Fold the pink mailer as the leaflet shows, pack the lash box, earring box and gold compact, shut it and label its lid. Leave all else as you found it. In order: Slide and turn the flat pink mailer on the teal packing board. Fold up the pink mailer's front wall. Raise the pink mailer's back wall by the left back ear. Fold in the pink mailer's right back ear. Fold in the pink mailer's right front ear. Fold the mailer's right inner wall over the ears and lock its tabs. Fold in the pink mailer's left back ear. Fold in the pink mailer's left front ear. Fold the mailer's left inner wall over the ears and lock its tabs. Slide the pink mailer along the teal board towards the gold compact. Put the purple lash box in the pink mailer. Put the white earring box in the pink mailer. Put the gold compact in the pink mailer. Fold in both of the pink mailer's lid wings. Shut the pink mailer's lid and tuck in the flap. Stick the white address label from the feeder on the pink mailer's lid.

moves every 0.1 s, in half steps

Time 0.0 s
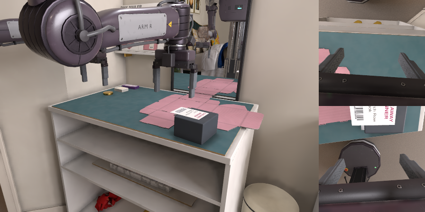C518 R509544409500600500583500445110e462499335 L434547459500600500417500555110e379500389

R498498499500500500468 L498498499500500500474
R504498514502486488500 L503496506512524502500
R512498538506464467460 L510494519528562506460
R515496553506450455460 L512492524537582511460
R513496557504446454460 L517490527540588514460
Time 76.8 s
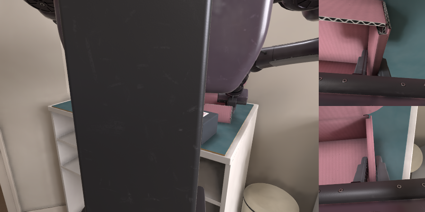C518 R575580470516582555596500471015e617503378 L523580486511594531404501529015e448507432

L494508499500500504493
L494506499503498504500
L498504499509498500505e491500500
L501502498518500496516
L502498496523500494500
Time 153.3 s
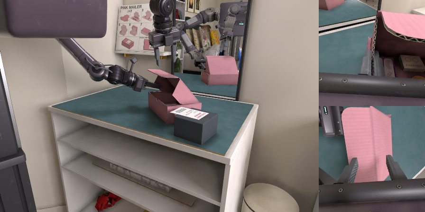C518 R505528470509594532591479536056e537448387 L498559500588531536538500407002e381487484

R484506501500478500500 L464498495501480498500
R484506501500480500500 L466500496502480496500
R485504499500480500500 L467500494502480496500
R487504500500480500500 L468500492501478498500
R489504499500480500500 L468498492501478498500
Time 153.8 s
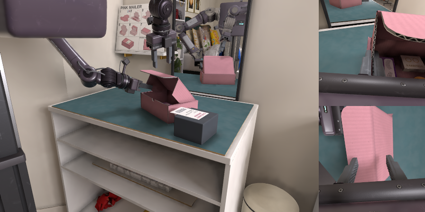C518 R500530471503594533581479554056e537449387 L488560499580530553555500417002e379490482

R487504500500480500500 L468498492504480497500
R486504501500480500500 L469500490504480497500
R487504502500480500500 L471500491501480498500
L483498493501488498500
R497500496
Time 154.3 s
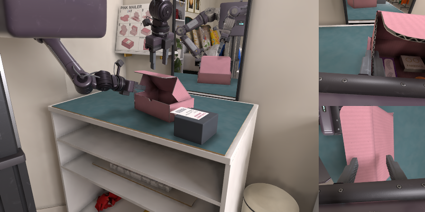C518 R497531472497595532571479567056e536450387 L480560497570528566568500427002e379495479

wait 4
L501496498
hold
hold
hold
R497514496
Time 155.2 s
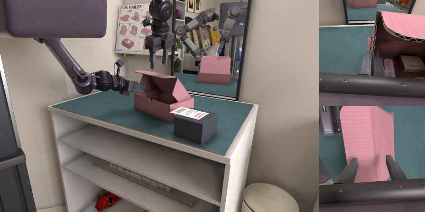C518 R497532472497594533571479567056e536450387 L480560497570528566568500427002e379495479

R496532495
R496538495
R499536497
R503532499497500505500
R506532501494500508500
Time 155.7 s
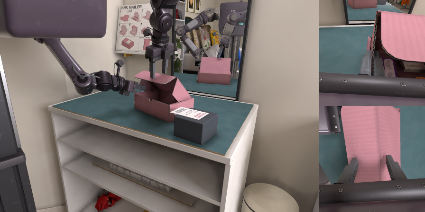C518 R497542472495595531572482567056e536455388 L480560497570528566568500427002e379496479

R509530505503500499500e494510506
R510526507511500488500 L501496498500498500516
R505514503510500490500
hold
L499498497500500500500
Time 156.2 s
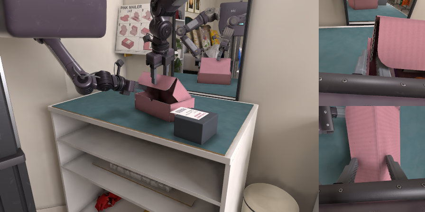C518 R498546474499594535571476566057e535457389 L481560497570527566569500428018e380496479

hold
hold
L497498494
L478498477
L458498460
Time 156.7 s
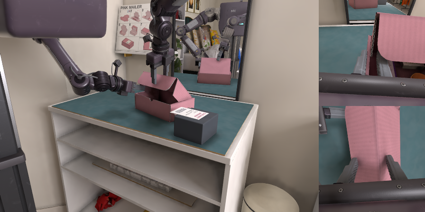C518 R499546474499594535571476566057e535457389 L477560494570528566569500427018e378496478

L450496453500502500500
L450496458499502502500
L454490496486506509500
L459484535471508516500
L461480552464508522500
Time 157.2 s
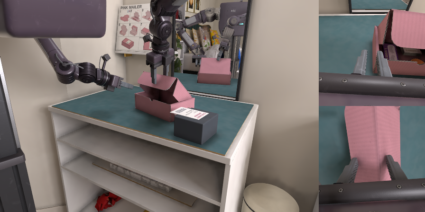C518 R499546474499594535571476566057e535457389 L464557494570543557565495425018e366483479

L479484548464510522500
L499490545466508521500
L511492544468508522500
L512492545467508523500
L525498547464508526500
